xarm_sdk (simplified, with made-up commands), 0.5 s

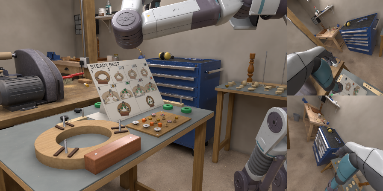R 599 53 573, 0 0 -100, 100 0 0, 119, tips 21 -14 152, 30 130 154, 6 130 155. L 400 543 510, -1 -1 -100, -97 -25 1, 79, tips 22 -7 153, 34 -105 155, 9 -108 154. Base. Camera -887 663 373, 97 -5 -24, -5 -100 0
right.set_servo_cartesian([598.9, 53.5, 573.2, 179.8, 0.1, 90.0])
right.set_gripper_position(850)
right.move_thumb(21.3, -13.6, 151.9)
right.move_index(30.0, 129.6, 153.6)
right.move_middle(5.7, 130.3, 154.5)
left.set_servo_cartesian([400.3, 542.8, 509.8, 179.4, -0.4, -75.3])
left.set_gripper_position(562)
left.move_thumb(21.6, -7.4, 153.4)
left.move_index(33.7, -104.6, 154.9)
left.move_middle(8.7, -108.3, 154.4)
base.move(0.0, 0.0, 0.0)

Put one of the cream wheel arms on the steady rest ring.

right.set_servo_cartesian([598.9, 53.4, 573.0, 179.8, 0.0, 90.0])
left.set_servo_cartesian([461.7, 542.3, 511.0, 179.6, -0.4, -53.6])
left.set_gripper_position(414)
left.move_thumb(21.6, -18.8, 153.4)
left.move_index(33.6, -96.0, 154.9)
left.move_middle(8.7, -96.5, 154.5)
